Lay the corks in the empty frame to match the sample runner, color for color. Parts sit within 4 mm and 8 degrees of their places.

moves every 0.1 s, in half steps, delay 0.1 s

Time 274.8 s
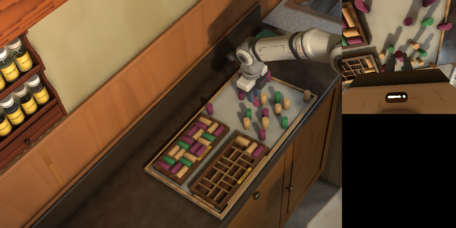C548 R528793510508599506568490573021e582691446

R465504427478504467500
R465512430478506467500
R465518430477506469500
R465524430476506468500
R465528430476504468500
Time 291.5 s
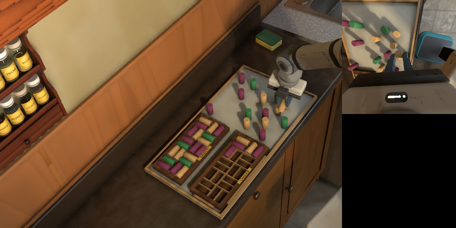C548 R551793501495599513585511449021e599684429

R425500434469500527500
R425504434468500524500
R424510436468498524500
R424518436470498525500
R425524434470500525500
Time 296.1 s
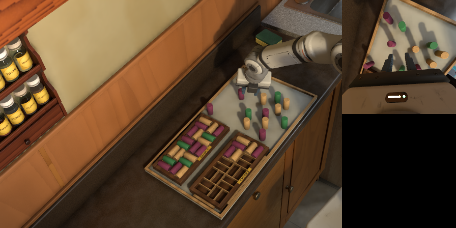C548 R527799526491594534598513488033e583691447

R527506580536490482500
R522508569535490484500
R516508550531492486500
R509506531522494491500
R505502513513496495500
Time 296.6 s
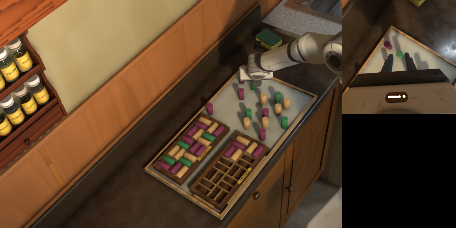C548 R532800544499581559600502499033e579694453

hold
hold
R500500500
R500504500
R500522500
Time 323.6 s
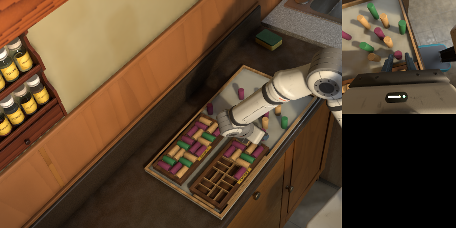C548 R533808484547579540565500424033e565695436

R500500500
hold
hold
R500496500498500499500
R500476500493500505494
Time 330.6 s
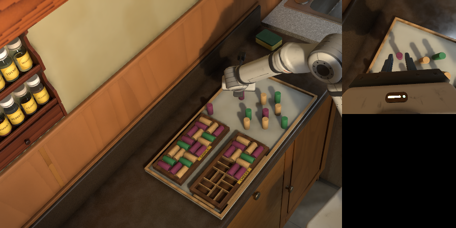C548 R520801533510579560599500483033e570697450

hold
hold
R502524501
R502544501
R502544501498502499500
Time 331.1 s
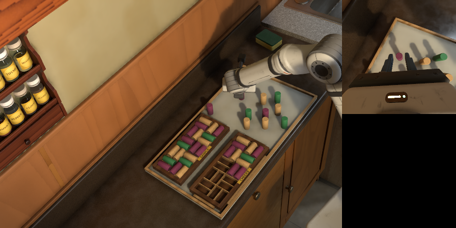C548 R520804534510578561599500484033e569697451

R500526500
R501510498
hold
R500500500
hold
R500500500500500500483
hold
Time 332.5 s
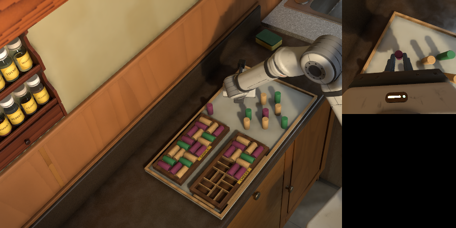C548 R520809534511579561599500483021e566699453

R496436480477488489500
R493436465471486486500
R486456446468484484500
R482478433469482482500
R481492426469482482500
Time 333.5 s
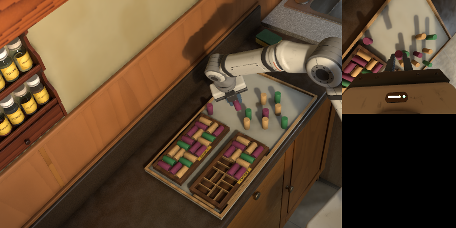C548 R513794508523595521595473515021e568696447

R478498427469484482500
R477500429469484482500
R480502428468484484500
R480504428466484483500
R480512428467484481500
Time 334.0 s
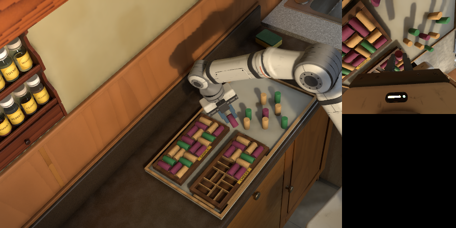C548 R508793489535594499587467537021e560700446

R477518429469484482500
R477524429468484484500
R479528430468484484500
R480530437469484482500
R483528445470484483500
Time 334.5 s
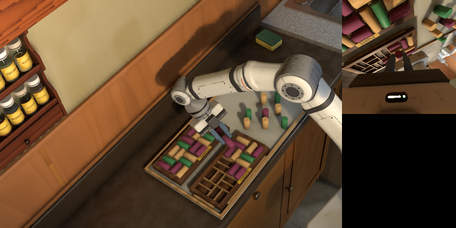C548 R502798471551584480575469559021e548708447

R488522461473488487500
R494516477480490490500
R498508490489494495500
hold
hold
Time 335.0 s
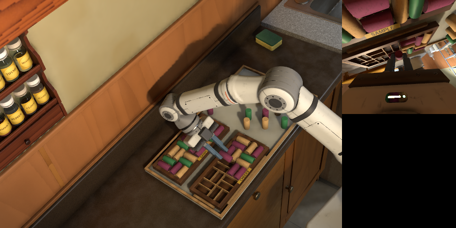C548 R499803462562572470565474572021e539717447

hold
R500512500
R501524498502498501500
R501526498
R500518500
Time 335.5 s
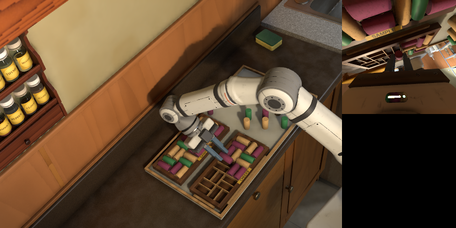C548 R499806462562573470564474572021e538718447

hold
hold
hold
R501500498500500500512
hold
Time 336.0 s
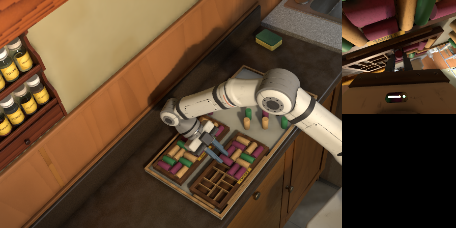C548 R499808462562573471564474572021e537718448

hold
hold
R502496501500498500500
R503476504504496506500
R506456505508496515500
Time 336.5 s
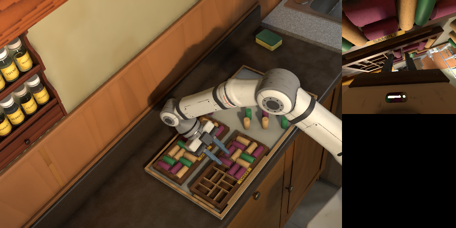C548 R499808462562573471564474573033e537718447

R518446518512494526500
R531452533515492532500
R544468551517490533500
R556486563519490534500
R561498570518490536500
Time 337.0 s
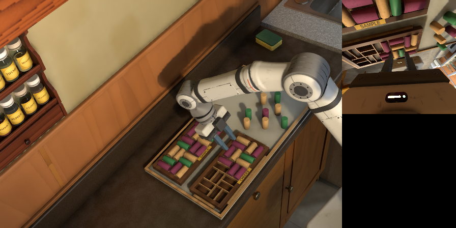C548 R506797470544589485564481574033e553703443

R560500572518490536500
R560502572517490533500
R560502572517490533500
R560502574519490534500
R560500572519490534500
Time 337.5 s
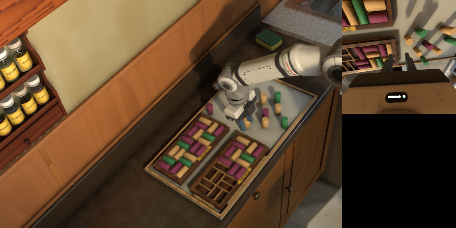C548 R522798488514599502562490578033e576691440

R559502571519490534500
R560502574518490536500
R560502574516490535500
R559502571517490533500
R555504569518490531500
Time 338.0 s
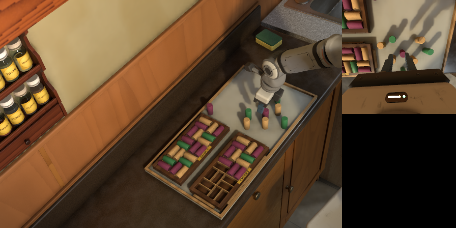C548 R537799507482597517557496582033e592687437

R554504567518490531500
R550504562516490530500
R544506555516492530500
R533506543515492528500
R523504529514492522500
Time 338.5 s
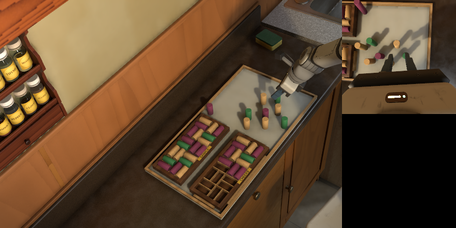C548 R550800522455585527552500585033e599687441

R512502517510494516500
R505502509
hold
hold
hold
R499520497
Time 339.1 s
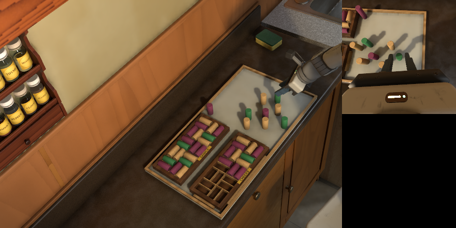C548 R553801526446579530549500587033e601687445

R499540497
R498542499
R500528500
R501512498
hold
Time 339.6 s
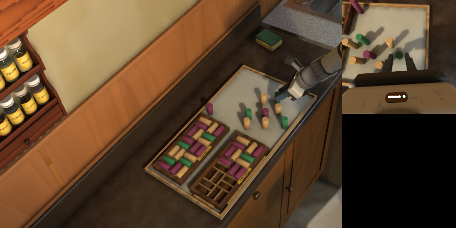C548 R552808525447579530549500587033e599689450

hold
R500500500500500500483
hold
hold
hold
R500498500
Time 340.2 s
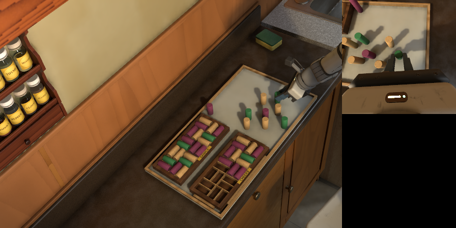C548 R552808525447579530549500587021e599689451

hold
R498494499500500500494
R497476496496502494500
R495454493492504485500
R486444482488506479500
R478444472485506475500
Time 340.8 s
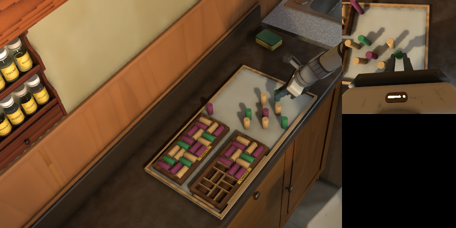C548 R552804525451582529550500587021e599688446

R467456459485508472500
R455472442482510469500
R443486430481510466500
R439494425481510466500
R437496424481510466500
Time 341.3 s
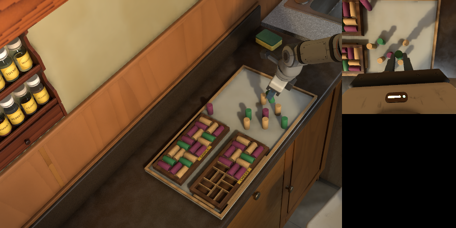C548 R542794512475595519555498583021e597686436

R438498423481510466500
R436498422481510466500
R433498423481510466500
R433498423481510466500
R435502424478510467500
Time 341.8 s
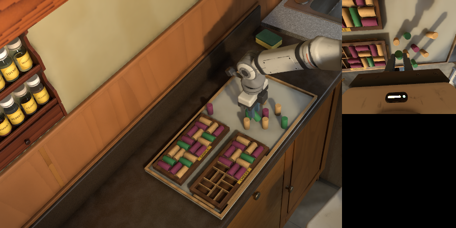C548 R526793493507600504561493579021e584688438

R436508422478508467500
R433516423478508467500
R433524423481510466500
R433528423481510466500
R438530427481510466500
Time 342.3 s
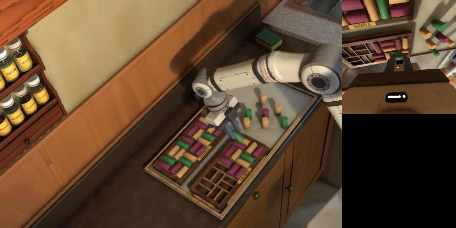C548 R509796473536592486564487576021e561698443

R443530434480510468500
R455528447481508471500
R468520464485506475500
R483512480491504482500
hold
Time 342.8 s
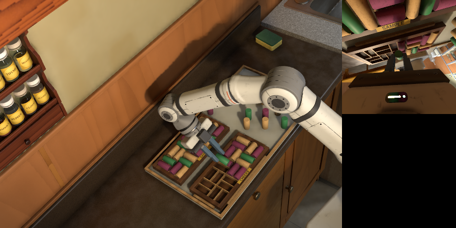C548 R495802458558576470565480574021e539716445

R501502498498502499500
hold
R500500500
R500506500
R503520499
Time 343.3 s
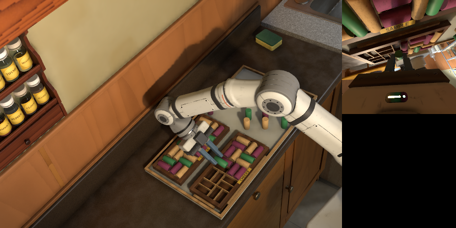C548 R495803457560573467565479573021e537718446

R504528497501502503500
R501524498
R501514498
hold
R500502500
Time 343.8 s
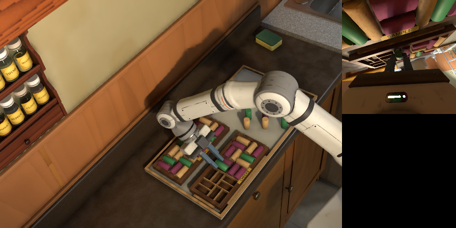C548 R495808457559574467566480572021e536719446

hold
hold
R500500500500500500512
hold
hold
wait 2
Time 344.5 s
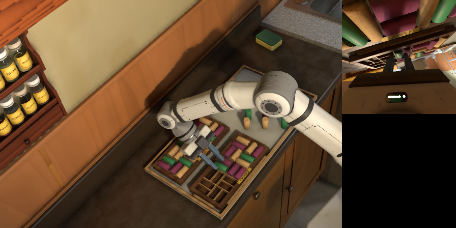C548 R495809457559574467566480572030e536719446

hold
R502488501502500501500
R502468501509504504500
R507450504517508511500
R517444511525510517500
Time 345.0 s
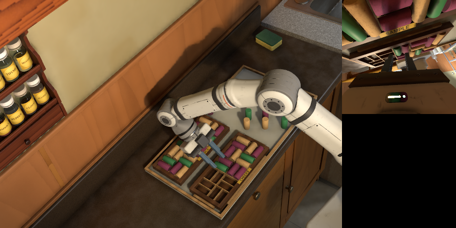C548 R495805457557576469568478570033e538717446

R527456522529512519500
R534476530530514517500
R540492537530514517500
R543500539531514519500
R543502539531514519500
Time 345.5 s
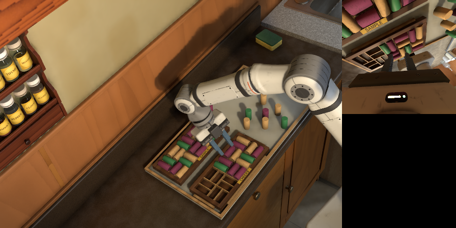C548 R503798464541590484579474556033e553702441

R543502539531514518500
R542502541531514518500
R543502539531514519500
R543502539529514519500
R542502541530512517500
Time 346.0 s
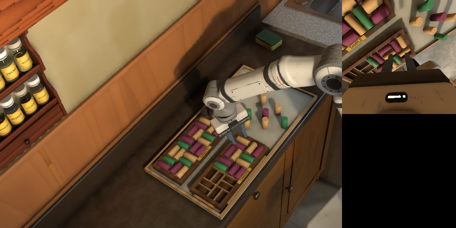C548 R514798474524597506589475538033e570693436

R542502541531512518500
R542500541531514518500
R542500541531514518500
R542502541531514518500
R542504541531514519500
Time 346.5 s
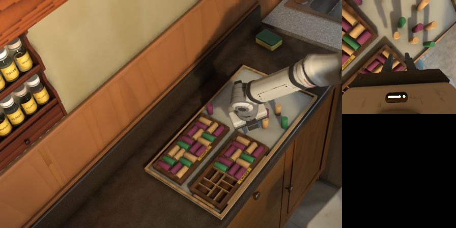C548 R525799485511595530596482521033e583687431

R542504541531514519500
R541504540531514518500
R536504536530514517500
R529504528528512516500
R517504520522510513500
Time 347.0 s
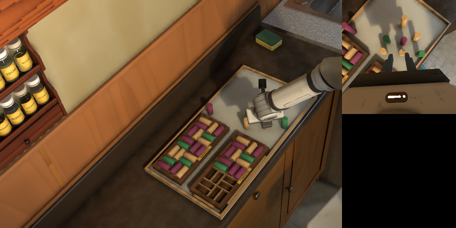C548 R535800494502584554600494505033e591685428

R508504511515506510500
R502502505508504506500
hold
R500498500
hold
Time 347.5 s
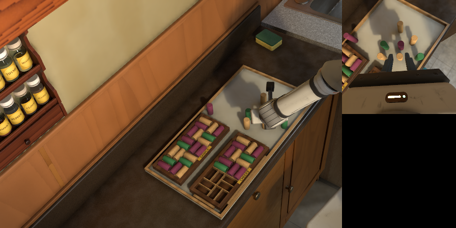C548 R537801496499579561600500501033e591685428

hold
R502520501
R504540502
R502542501501500498500
R500526500
R501512498
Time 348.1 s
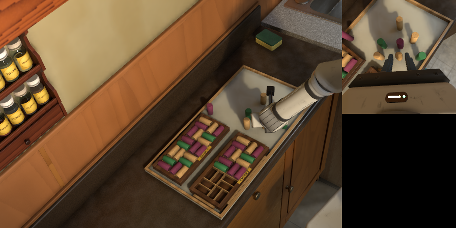C548 R537807497499579562600500501033e587687431

hold
hold
hold
R500500500500500500483
hold
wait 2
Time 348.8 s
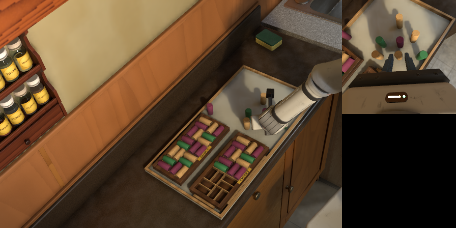C548 R537808497500579562600500501027e585687432

hold
hold
R498486499495502502500
R497462496488504505494
R493442492480508508500
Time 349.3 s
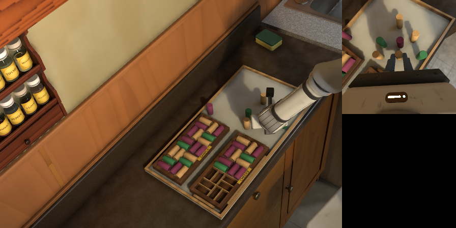C548 R537807496500580560600500500021e586687431

R484434483473512509500
R471446472468514511500
R459468462467512513500
R453486455466512515500
R450496453464514514500
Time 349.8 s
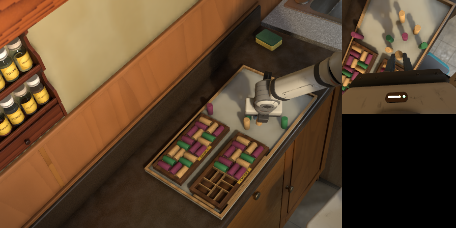C548 R531794490496592539599509489021e596685426

R450498453465514512500
R450498453467514513500
R451498454466514515500
R451496454466514515500
R450496456466512515500
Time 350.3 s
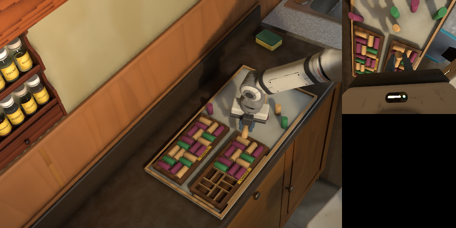C548 R518793478488599511595514473021e591685428

R451496454465512512500
R453500455465514512500
R453502455466514515500
R450508456466514515500
R450514456466512515500
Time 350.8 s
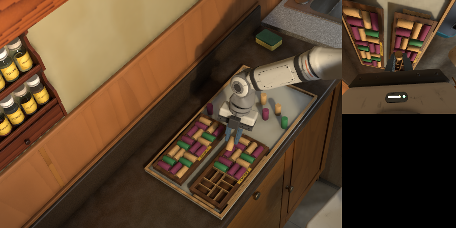C548 R505793466477596484589515457021e586687432

R452524457467512513500
R452528457467514513500
R456530458464514514500
R460530463464514514500
R469528472470512512500
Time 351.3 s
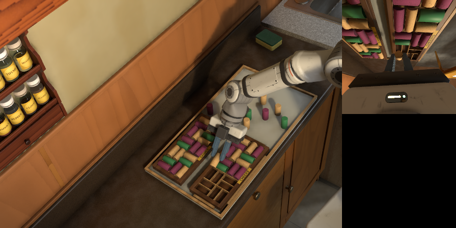C548 R493800455463584460582509443021e576691438

R478520480477510511500
R487510489485506508500
hold
hold
hold
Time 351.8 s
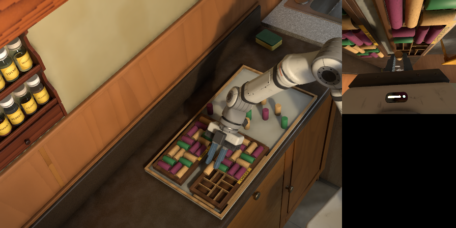C548 R489803452455574451578505437021e571694443

R501518498499500497500
R501536498
R501536498501498498500
R501520498
R501508498
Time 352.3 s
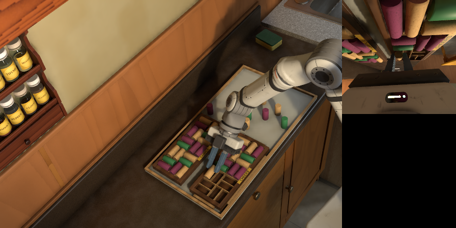C548 R489809451456575450578504438021e567696445

hold
hold
hold
R500498500500500500512
hold
hold
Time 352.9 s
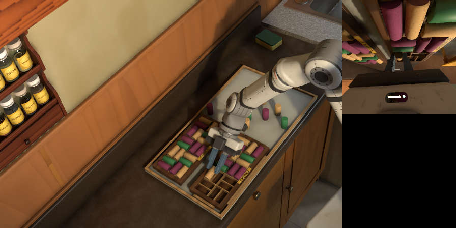C548 R489810451456575451578505438021e567696445

hold
R502496501501500498500
R502478501507500495500
R504456506513500491500
R515442519523498485500
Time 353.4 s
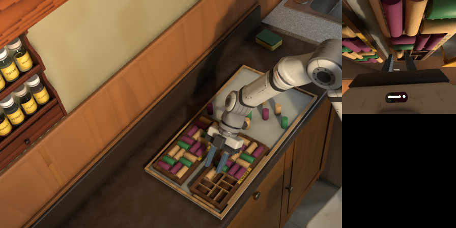C548 R489807452458578453578505438033e568695444

R526444537528498480500
R538462559531498477500
R549484573531498477500
R556498581531498477500
R557502584531498477500
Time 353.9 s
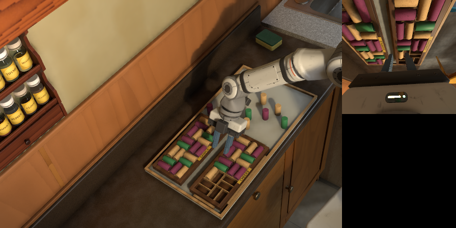C548 R498797465474593474580506441033e577690438

R555504583532496476500
R555504583532496476500
R557504584532498476500
R559504585531498477500
R559506585531498477500
